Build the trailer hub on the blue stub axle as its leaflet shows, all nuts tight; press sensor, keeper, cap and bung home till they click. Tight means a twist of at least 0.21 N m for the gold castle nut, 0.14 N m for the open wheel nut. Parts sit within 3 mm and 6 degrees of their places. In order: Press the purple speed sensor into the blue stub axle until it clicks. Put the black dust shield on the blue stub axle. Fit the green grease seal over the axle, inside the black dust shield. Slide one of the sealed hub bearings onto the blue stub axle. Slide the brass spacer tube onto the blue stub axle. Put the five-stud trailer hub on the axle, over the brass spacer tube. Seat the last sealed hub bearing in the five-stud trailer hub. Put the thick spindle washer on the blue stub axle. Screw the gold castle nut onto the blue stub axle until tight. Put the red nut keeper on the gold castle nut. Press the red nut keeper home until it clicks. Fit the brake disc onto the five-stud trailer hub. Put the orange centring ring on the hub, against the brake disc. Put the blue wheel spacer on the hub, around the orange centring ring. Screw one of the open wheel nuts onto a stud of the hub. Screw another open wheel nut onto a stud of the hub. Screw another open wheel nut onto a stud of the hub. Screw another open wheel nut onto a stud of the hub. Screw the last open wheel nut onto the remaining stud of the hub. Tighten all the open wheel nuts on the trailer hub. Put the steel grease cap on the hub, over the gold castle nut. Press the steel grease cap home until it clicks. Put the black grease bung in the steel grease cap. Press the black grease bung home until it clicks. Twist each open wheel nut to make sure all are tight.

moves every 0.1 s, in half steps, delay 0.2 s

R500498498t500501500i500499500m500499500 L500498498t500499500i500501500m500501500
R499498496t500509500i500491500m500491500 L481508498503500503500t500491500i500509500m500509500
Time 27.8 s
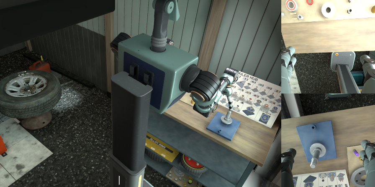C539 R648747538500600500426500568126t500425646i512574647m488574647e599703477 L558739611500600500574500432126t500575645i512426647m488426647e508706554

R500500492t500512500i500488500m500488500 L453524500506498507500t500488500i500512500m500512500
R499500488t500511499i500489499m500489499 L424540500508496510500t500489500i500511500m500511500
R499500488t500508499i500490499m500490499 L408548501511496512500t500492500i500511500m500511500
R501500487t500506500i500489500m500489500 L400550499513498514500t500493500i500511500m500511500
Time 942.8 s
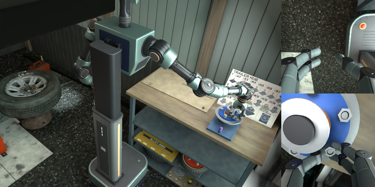C539 R678769531501600500599499487004t500491644i512514647m488509645e602696510 L430848626489599506574512433030t500524645i512477647m488477647e412726583

hold
R500496500500506502500
R498496500500514502500
R498496500500514500500t500529482i500473487
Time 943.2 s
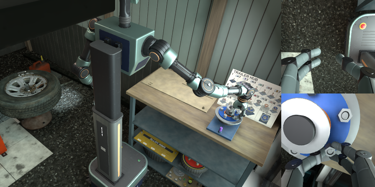C539 R678769531501600500599499487005t500490644i512515647m488509645e602696510 L430848626489599506574512433030t500524645i512477647m488477647e412726583

Rt500530481i500472486m500480489
R498498500502504500500i500472486m500479489
hold
Rt500528483i500474487m500481490
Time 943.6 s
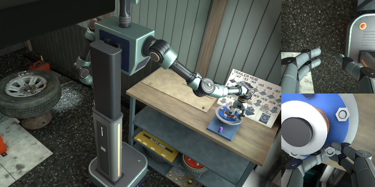C539 R678769530500600500598500480003t500491644i512514647m488508645e602696510 L430848626489599506574512433030t500524645i512477647m488477647e412726583

hold
R500498500500506502500t500526484i500474487
R500498500500514502500m500482490
R498498500500514500500t500526484i500475488m500482491
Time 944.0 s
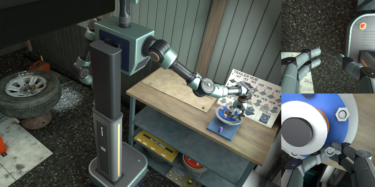C539 R678769531501600500598499480004t500490644i512515647m488508645e602696510 L430848626489599506574512433030t500524645i512477647m488477647e412726583

hold
Rt500528483i500474487m500481490
Rt500529482i500472486
Rt500528483i500473487
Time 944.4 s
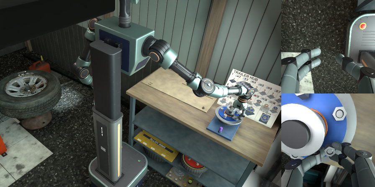C539 R678769531501600500596499473006t500489644i512516647m488509645e602696510 L430848626489599506574512433030t500524645i512477647m488477647e412726583

R498492500t500513494i500488496m500491496
R498486500t500499500i500501500m500501500
R498476500t500497500i500502500m500502500
R498470500
R496472501
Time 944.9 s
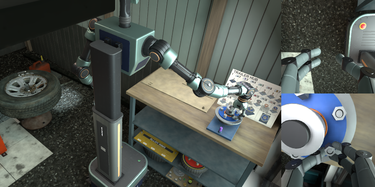C539 R678769530500600500596500473007t500489645i512516647m488508645e602696510 L430848626489599506574512433030t500524645i512477647m488477647e412726583

R496476499t500499501i500499500m500503501
R498484498t500498501m500504501
R498492500t500498501
Rt500498501i500499500m500503501
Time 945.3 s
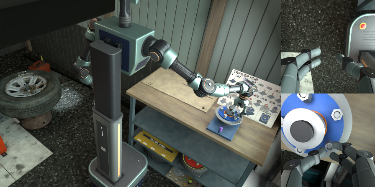C539 R678764531501600500596499473010t500487644i512517647m488510645e603694507 L430848626489599506574512433030t500524645i512477647m488477647e412726583

hold
hold
Rt500499500 B499495500
B496483500
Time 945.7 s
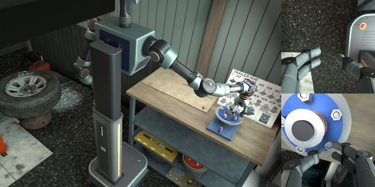C539 R678763531500600500596500473013t500485646i512516647m488514646e603693507 L430848626489599506574512433030t500524645i512477647m488477647e412726583

B493472500
B492470500
B495480500
hold
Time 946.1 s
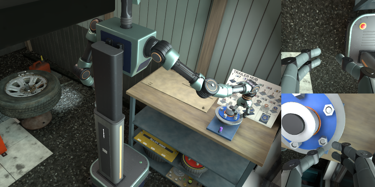C539 R682762526501600500596499473014t500484646i512515647m488514646e606693502 L434849620490599506574511433030t500524645i512477647m488477647e415726578

hold
hold
hold
hold
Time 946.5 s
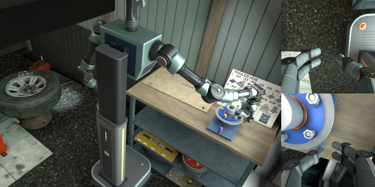C539 R685763521500600500596500473014t500484646i512515647m488514646e610693497 L437848617489599506574512433030t500524645i512477647m488477647e419726574

hold
hold
hold
R493494504500500500500
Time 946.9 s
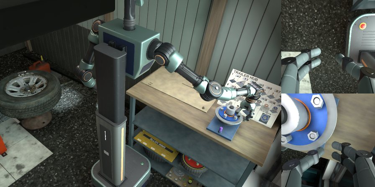C539 R685763522500600500596500473014t500484646i512515647m488514646e610693498 L437848617489599506574512433030t500524645i512477647m488477647e418726575

hold
R498496502500496500500t500495500i500504500m500505500 L498500500
R504498509500478500500i500505500
R507498521500460500500m500505500
